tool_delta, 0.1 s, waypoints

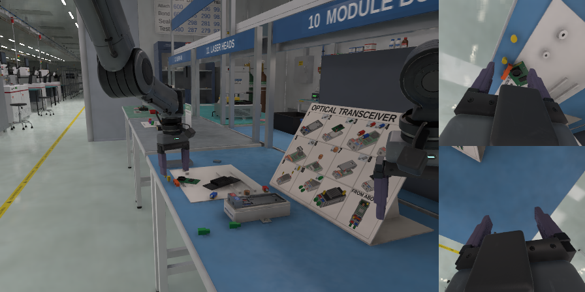R 295 195 435, 17 97 20, 85 -4 -52, 94. L -149 299 1032, 3 100 0, 81 -2 59, 73. Base. Camera 341, 0 21 98, 100 0 0

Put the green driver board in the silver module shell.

R500500500500500500500 L511485500499500487460 B500500500
